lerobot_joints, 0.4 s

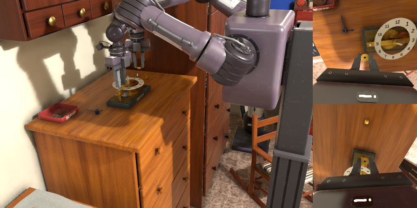R joints 121 15 -130 69 -72 39 -153, 600 -155 119, 0 0 -100, -92 -40 0, 23. L joints 120 11 -120 76 -74 34 146, 556 67 116, 0 0 -100, -12 -99 0, 23. Torso joints 763. Base. Camera -125 1020 574, 43 -79 -43, -89 -46 -4
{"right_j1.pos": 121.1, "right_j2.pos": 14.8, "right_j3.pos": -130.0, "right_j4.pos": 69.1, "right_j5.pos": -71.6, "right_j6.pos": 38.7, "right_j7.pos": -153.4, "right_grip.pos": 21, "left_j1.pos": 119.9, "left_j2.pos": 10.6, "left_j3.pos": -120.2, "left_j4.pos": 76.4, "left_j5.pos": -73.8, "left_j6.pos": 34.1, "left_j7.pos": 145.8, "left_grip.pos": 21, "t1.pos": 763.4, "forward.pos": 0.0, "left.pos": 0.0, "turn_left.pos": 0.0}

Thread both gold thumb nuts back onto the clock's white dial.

{"right_j1.pos": 121.5, "right_j2.pos": 11.2, "right_j3.pos": -131.6, "right_j4.pos": 69.7, "right_j5.pos": -68.1, "right_j6.pos": 40.5, "right_j7.pos": -165.3, "right_grip.pos": 9, "left_j1.pos": 116.8, "left_j2.pos": 4.1, "left_j3.pos": -121.3, "left_j4.pos": 65.0, "left_j5.pos": -74.8, "left_j6.pos": 36.1, "left_j7.pos": 157.2, "left_grip.pos": 9, "t1.pos": 763.3, "forward.pos": 0.0, "left.pos": 0.1, "turn_left.pos": 0.0}
